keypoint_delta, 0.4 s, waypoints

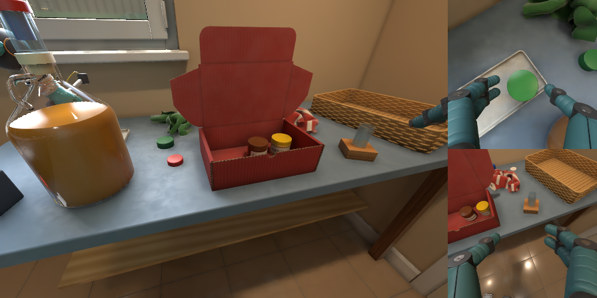R 325 95 226, 6 69 73, 100 -1 -7, 74, tips 0 -46 146, 12 45 147, -12 45 147. L -373 223 487, 20 88 43, 91 0 -41, 73, tips 0 45 145, 12 -45 146, -12 -45 146. Base. Head 12 32. Camera 287, 0 53 85, 100 0 0

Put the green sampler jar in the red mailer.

R500500500495500500504499499t500499500i500500500m500500500 L503525501504499501495498504t500500500i500500500m500500500 B500500500
